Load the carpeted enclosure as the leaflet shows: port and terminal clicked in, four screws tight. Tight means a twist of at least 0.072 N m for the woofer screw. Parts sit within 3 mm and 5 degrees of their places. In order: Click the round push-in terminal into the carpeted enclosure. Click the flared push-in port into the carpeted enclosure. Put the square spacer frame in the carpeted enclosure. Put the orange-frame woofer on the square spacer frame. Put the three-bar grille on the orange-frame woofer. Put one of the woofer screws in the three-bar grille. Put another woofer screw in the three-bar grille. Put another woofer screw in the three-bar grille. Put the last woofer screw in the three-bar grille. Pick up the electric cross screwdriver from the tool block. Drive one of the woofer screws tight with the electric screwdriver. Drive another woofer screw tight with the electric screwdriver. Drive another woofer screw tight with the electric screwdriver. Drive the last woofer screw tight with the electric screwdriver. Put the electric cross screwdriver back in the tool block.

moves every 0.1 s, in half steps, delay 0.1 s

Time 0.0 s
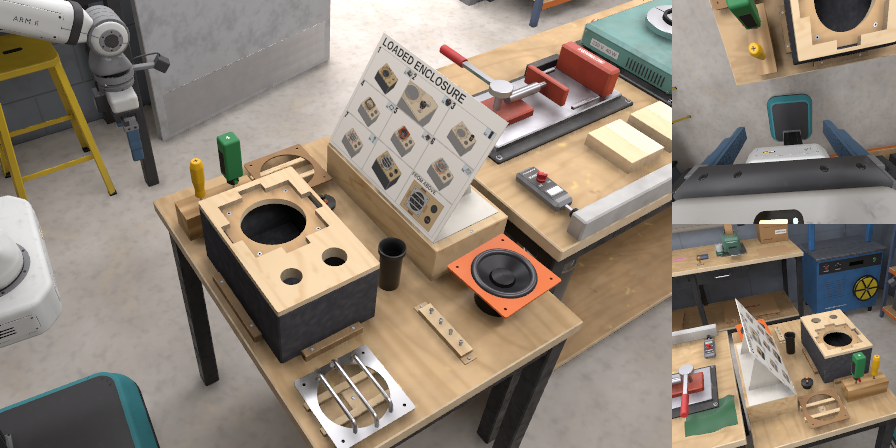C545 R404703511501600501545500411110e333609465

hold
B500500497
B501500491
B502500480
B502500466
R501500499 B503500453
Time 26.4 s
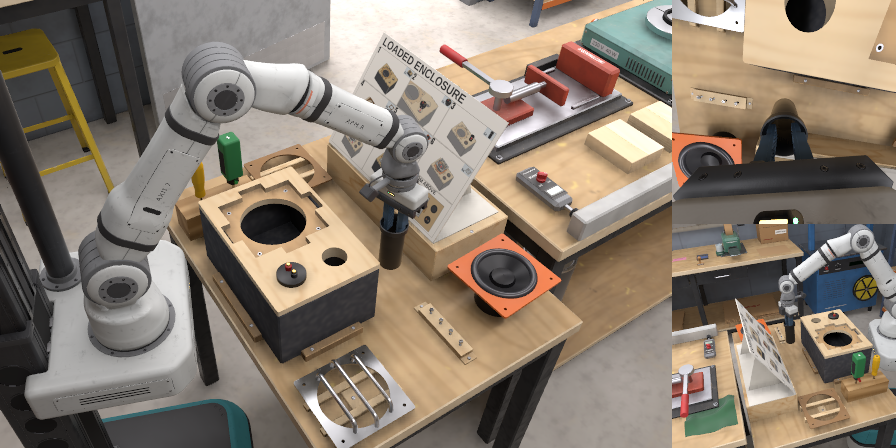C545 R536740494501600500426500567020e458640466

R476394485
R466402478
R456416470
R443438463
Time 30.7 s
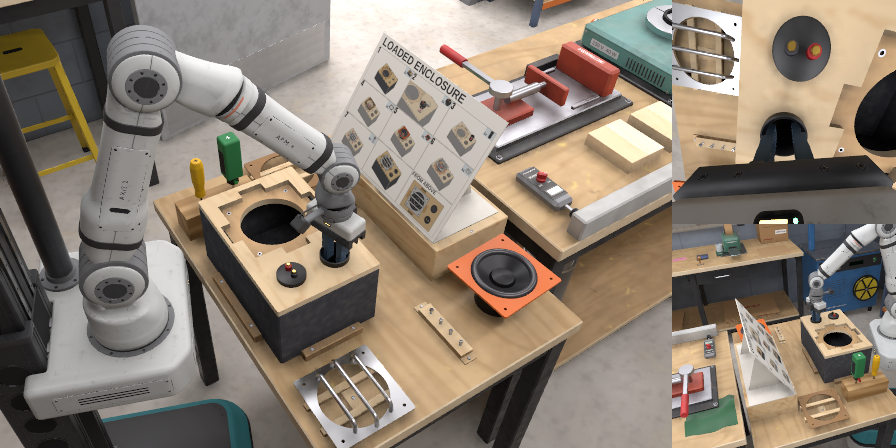C545 R505745474501600500426501567021e436629456

R499496501
R499494501
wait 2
R499494501501500501490
hold
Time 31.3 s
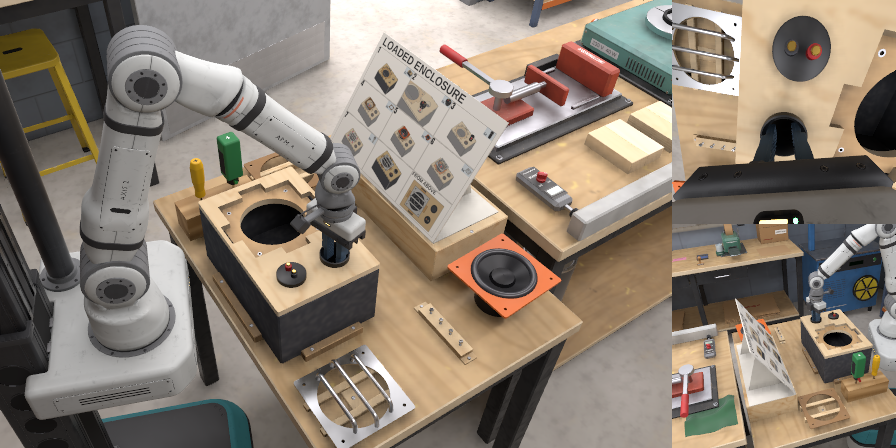C545 R505745474501600500426501567021e436629456

hold
R500494500501500501497
hold
hold
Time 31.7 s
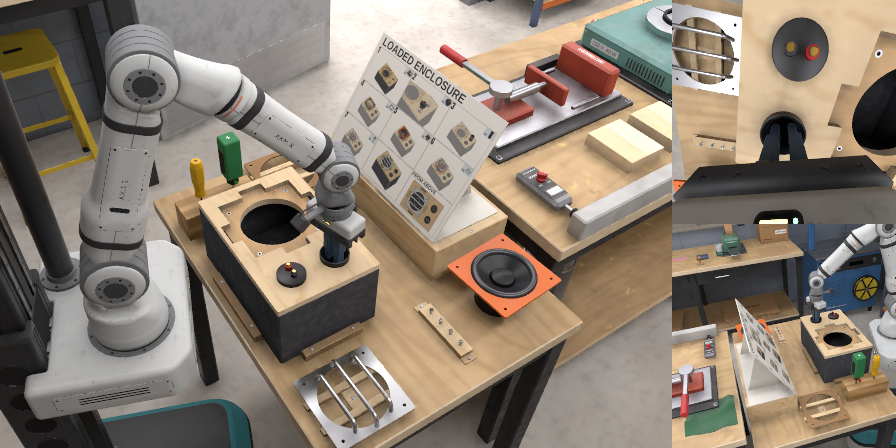C545 R505744474501600501426500567011e436628456

hold
hold
hold
R500472500
R500444503500498500527
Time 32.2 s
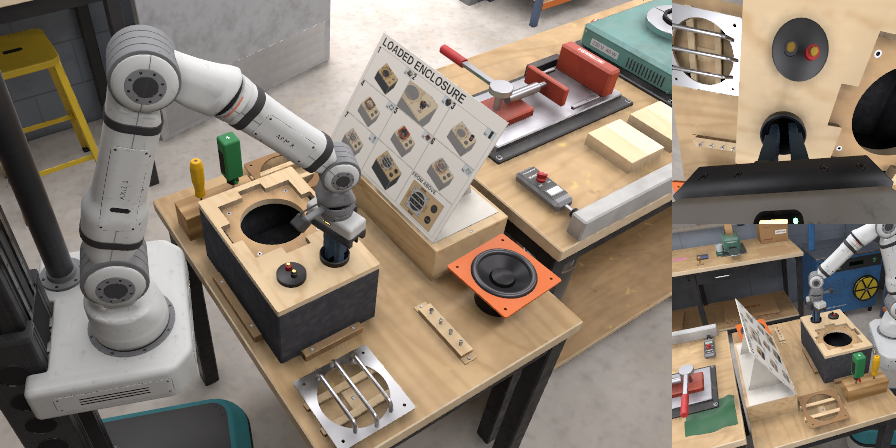C545 R505744474500600501426500567013e436628456

R497428517500486500500
R492434537500474500500
R486450568500458500500
R481468593500446500500
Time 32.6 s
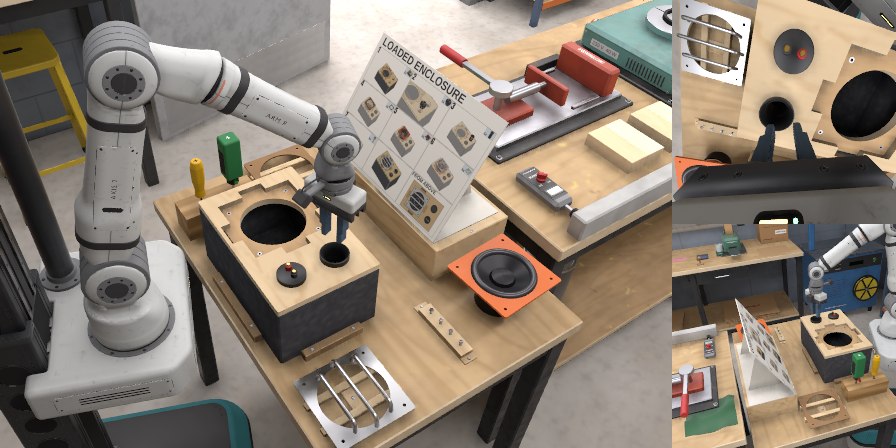C545 R504731479501600501418500557030e429626455

R476486606499436501500
R478498608500430500500
R478506602501426501500
R478510596501424501500
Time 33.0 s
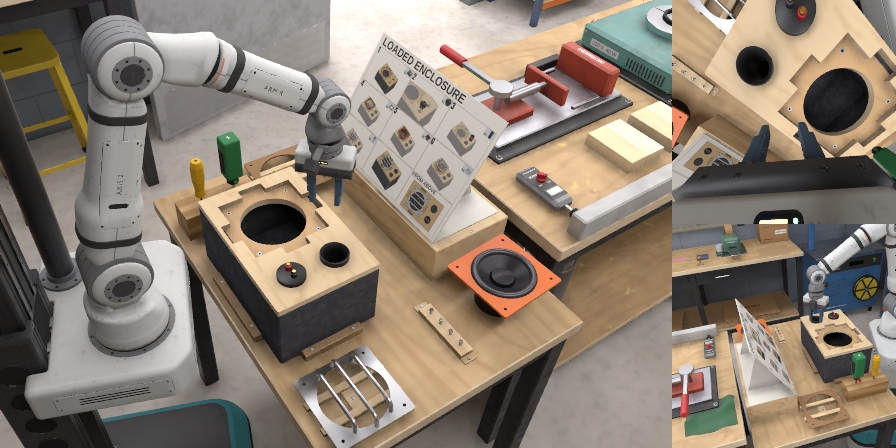C545 R499728501501600500401501514040e428627460

R481512593501424501500
R482512589501424501500
R482512586501424501500
R481514585501424501500
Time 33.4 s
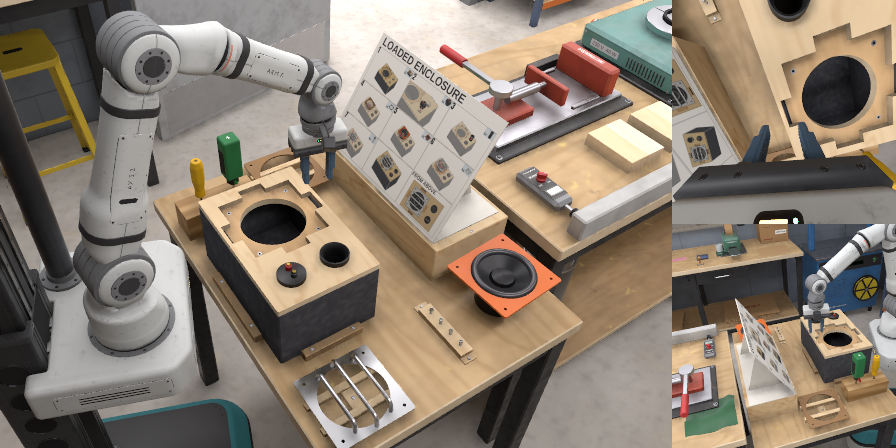C545 R495730520500600500408500461040e432629467

R482516584501426499500
R483520582501426499500
R482526581501424501500
R482532581501424501500
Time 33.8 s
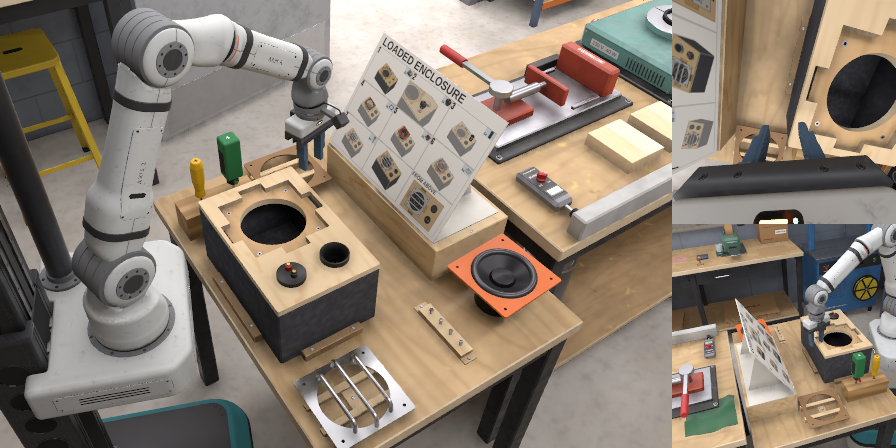C545 R492733537501600500441500419040e435632477

R481540579501424501500
R482548578500426500500
R483562574500426500500
R486574568501426501500
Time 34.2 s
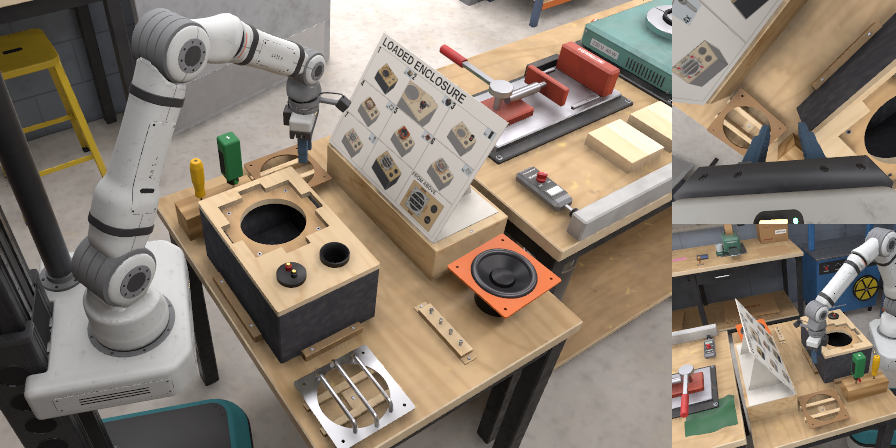C545 R488742553500600500492500400040e439638488

R486586557503430500500
R489596545503436500500
R492600528501446501500
R494594517500456500500
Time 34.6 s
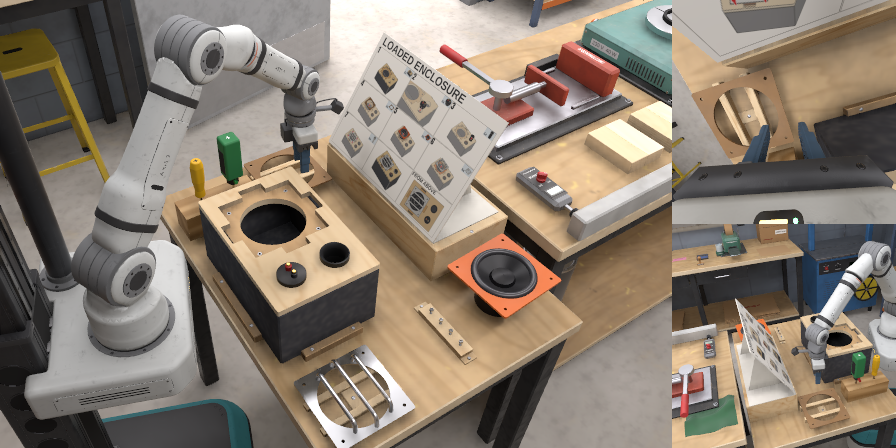C545 R485761564500600500539500408040e443647501

R497568508501472499500
R497540503
R500516500
R501506499500500500500
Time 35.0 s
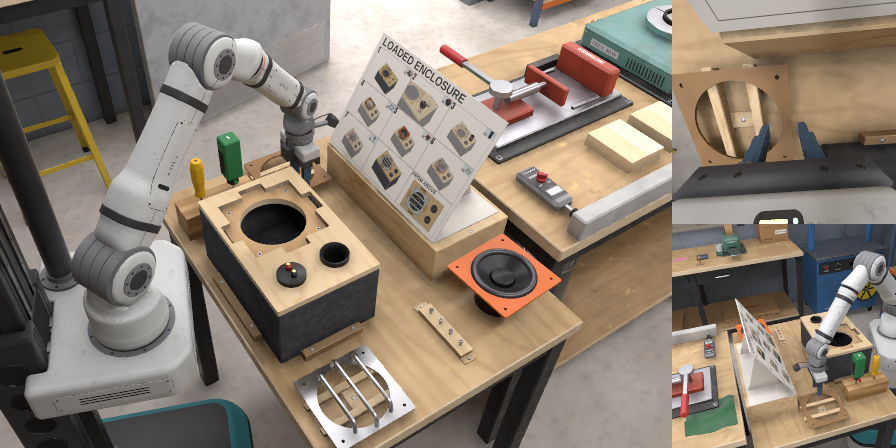C545 R485773566500600501554500416040e447654508

hold
hold
hold
R504508499
R508518497
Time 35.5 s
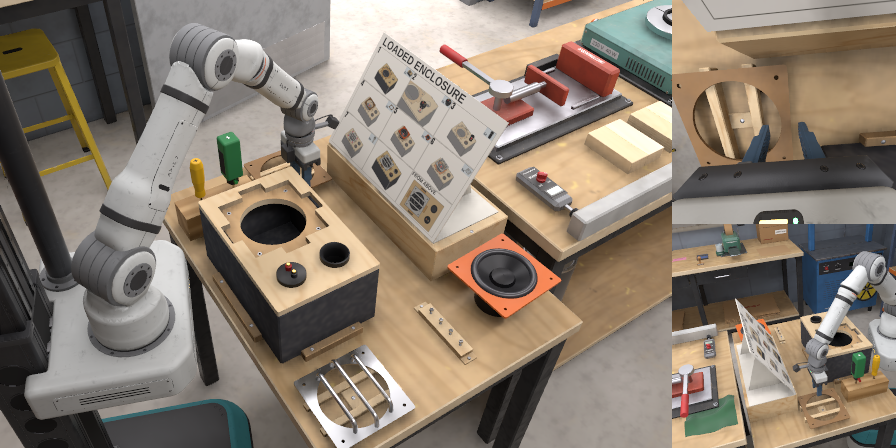C545 R485774566500600501554500416040e447654509

R506522497
R501518499
R499514499
R500512500
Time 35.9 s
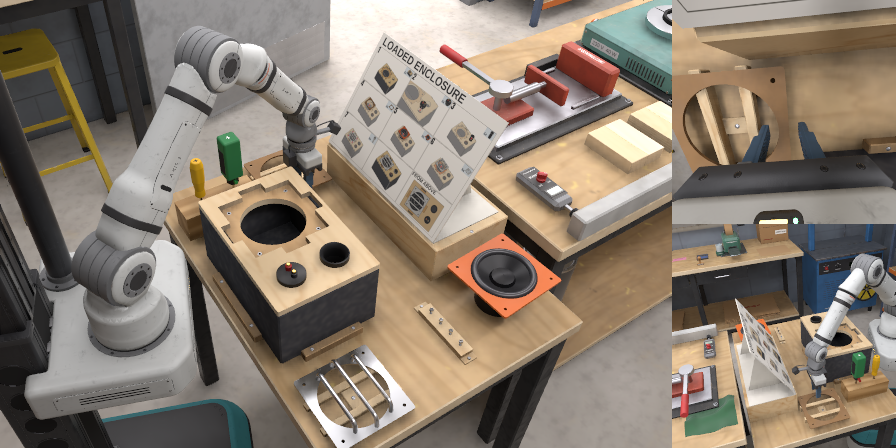C545 R486778566500600500554500416040e448656510

R500508500
hold
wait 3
R500500500500500500467
hold
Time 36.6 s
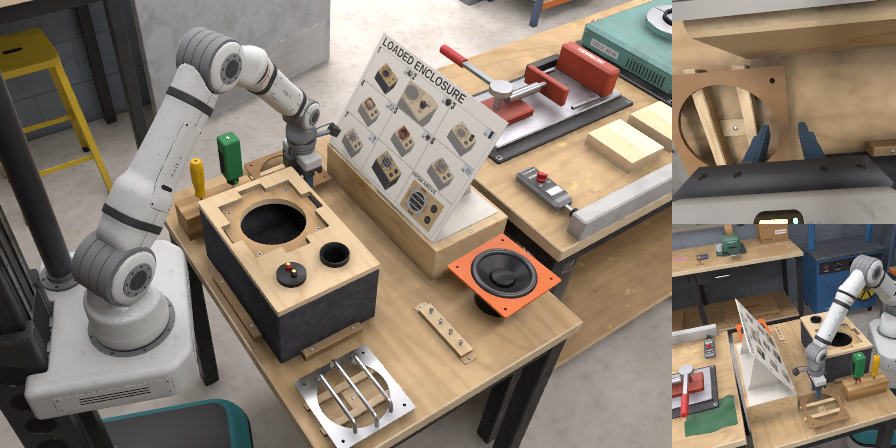C545 R486779566500600500554500416040e449657510

hold
hold
hold
hold
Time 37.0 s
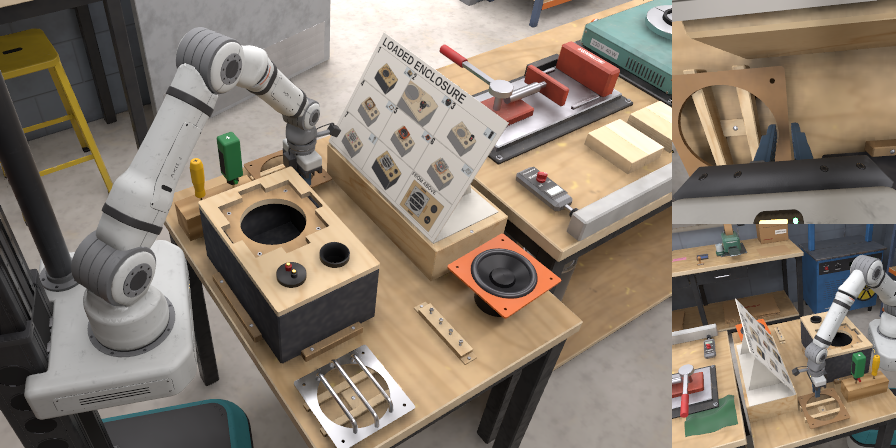C545 R486779566500600500554500416017e449657510

hold
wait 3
R500472500
R500442500
R500410500
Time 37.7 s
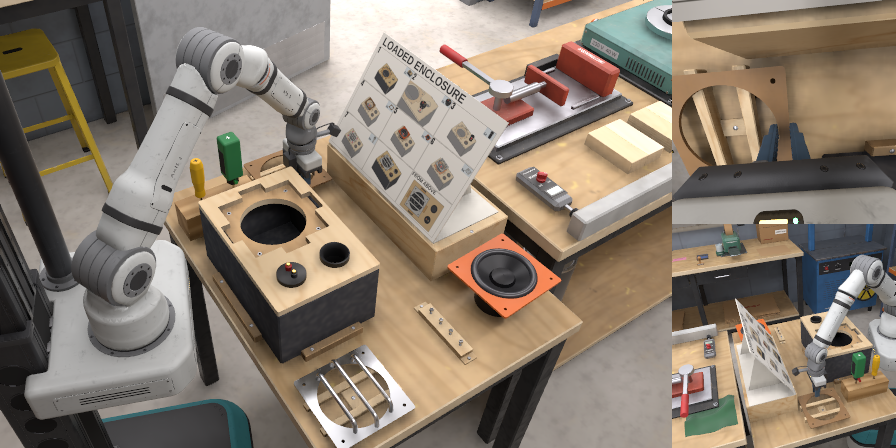C545 R486778566500600500554500416016e448657510

R501396499
R503388497
R500388492
R500390483
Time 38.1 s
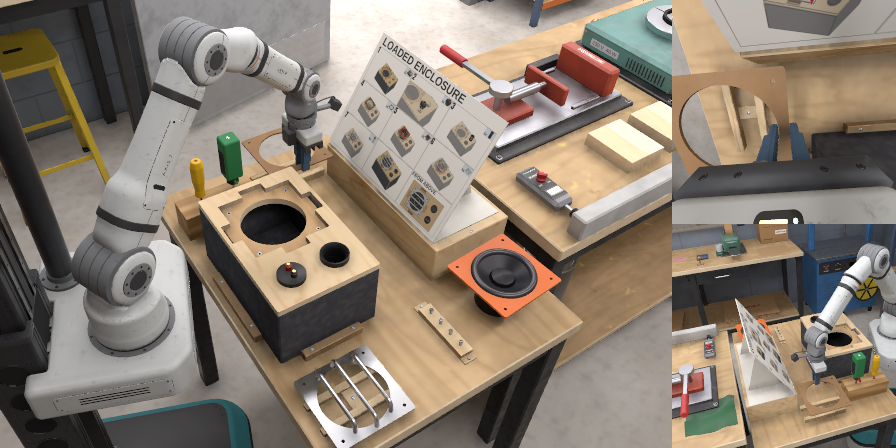C545 R486758565501600501554500416016e443648502

R498392473
R498400462
R498412451
R498430439
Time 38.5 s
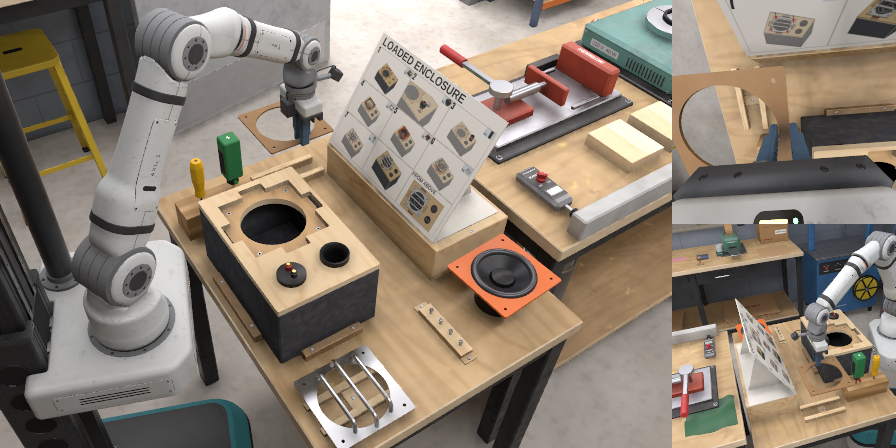C545 R486735560500600501554500416016e437639491

R498444431
R497458418
R497472407
R495488397
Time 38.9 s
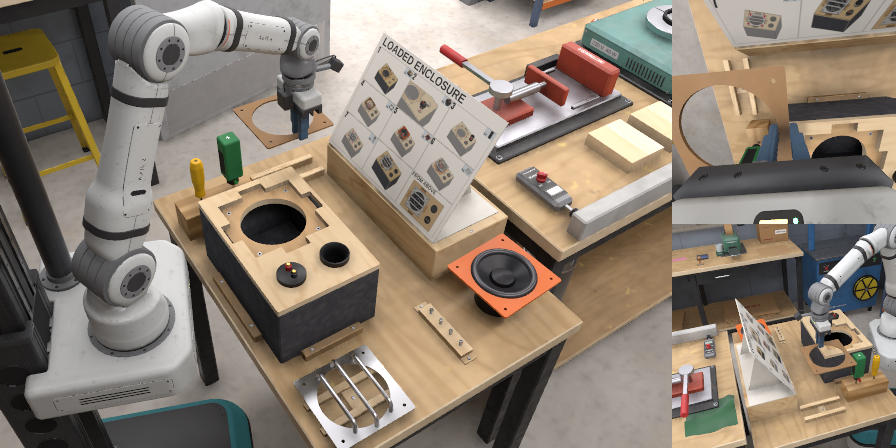C545 R486723546500600501554500416016e431632479

R494502393
R494512390
R495518388
R495520388
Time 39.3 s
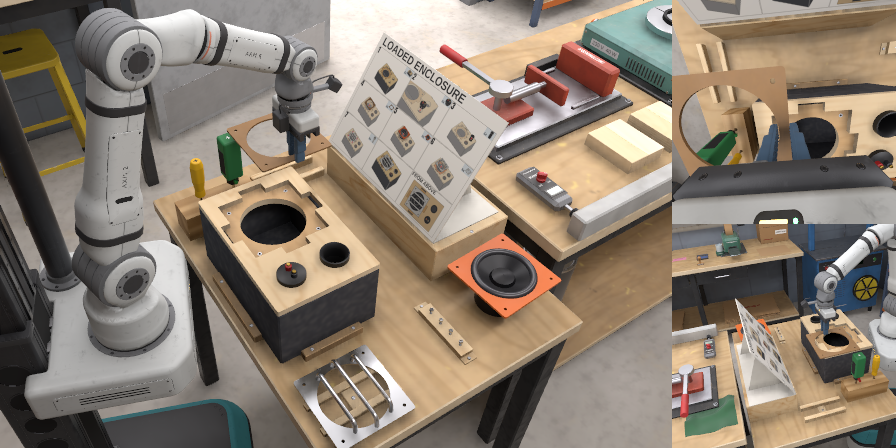C545 R484723524500600501554501416016e424627465

R495522391
R495524391
R495532394
R495546408
